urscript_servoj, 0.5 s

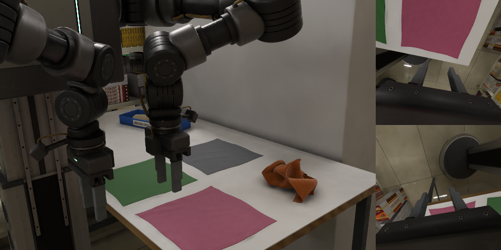R joints 89 -10 -114 120 -70 -12 128, 302 2 156, 0 -1 -100, -100 0 0, 52. L joints 88 19 -120 141 -71 -24 119, 303 178 155, 0 0 -100, 100 0 0, 49. Torso joints 858. Base. Camera 942 -224 514, -78 56 -29, 59 80 -4
servoj([1.5520, -0.1760, -1.9814, 2.0942, -1.2264, -0.2119, 2.2362]) # right
rq_move(135) # right
servoj([1.5366, 0.3246, -2.0871, 2.4564, -1.2418, -0.4205, 2.0685]) # left
rq_move(141) # left
set_torso([0.858])
set_base([0.000, 0.000, 0.0000])

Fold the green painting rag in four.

servoj([1.5527, -0.1787, -1.9815, 2.0981, -1.2279, -0.2144, 2.2425]) # right
servoj([1.5369, 0.3200, -2.0882, 2.4611, -1.2440, -0.4241, 2.0780]) # left
set_base([0.003, 0.000, 0.0790])
